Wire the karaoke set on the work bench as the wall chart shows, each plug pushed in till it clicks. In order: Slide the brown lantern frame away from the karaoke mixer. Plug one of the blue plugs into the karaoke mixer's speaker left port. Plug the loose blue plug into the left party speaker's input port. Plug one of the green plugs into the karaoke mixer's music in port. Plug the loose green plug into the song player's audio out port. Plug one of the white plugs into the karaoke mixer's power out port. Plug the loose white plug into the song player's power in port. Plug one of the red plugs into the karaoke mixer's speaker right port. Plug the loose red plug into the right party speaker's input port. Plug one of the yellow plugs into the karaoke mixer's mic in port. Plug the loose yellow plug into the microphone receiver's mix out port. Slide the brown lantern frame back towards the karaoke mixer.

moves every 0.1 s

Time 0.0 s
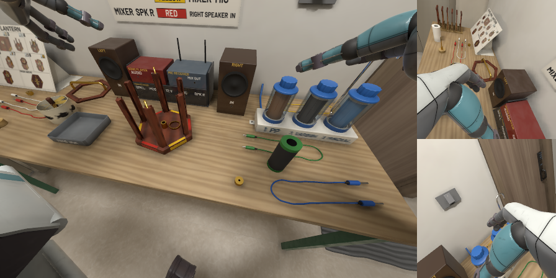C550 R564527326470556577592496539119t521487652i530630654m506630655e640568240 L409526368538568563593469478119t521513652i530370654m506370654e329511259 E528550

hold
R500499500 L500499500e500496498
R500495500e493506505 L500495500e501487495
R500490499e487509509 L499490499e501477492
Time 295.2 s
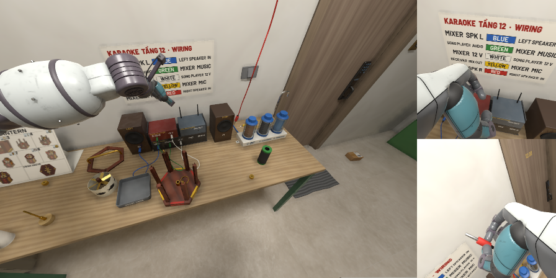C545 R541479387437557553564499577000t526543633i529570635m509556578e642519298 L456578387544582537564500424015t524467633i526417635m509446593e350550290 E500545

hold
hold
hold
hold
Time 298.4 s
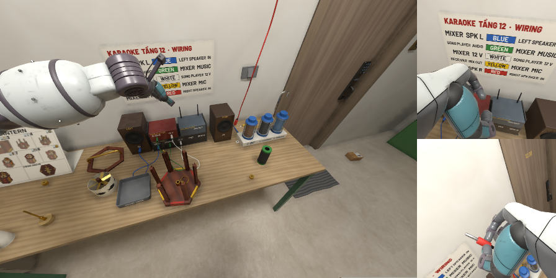C545 R541479387437557553564499577000t526543633i529570635m509556578e642519298 L456578387544582537564500424015t524467633i526417635m509446593e350550290 E500545

hold
hold
hold
hold
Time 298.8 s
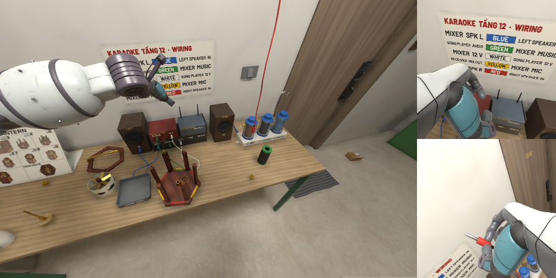C545 R541479387437557553564499577000t526543633i529570635m509556578e642519298 L456578387544582537564500424015t524467633i526417635m509446593e350550290 E500545

hold
hold
hold
hold
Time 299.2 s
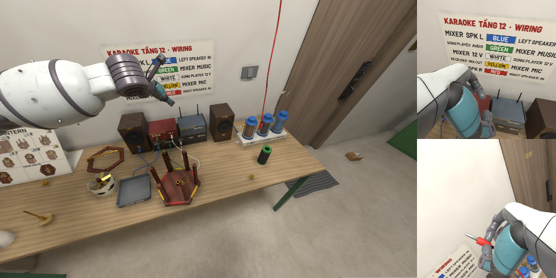C545 R541479387437557553564499577000t526543633i529570635m509556578e642519298 L456578387544582537564500424015t524467633i526417635m509446593e350550290 E500545

hold
hold
hold
hold
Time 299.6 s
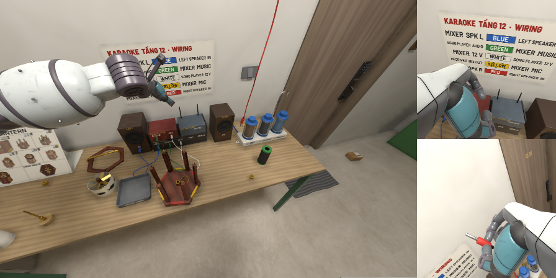C545 R541479387437557553564499577000t526543633i529570635m509556578e642519298 L456578387544582537564500424015t524467633i526417635m509446593e350550290 E500545

hold
hold
hold
hold
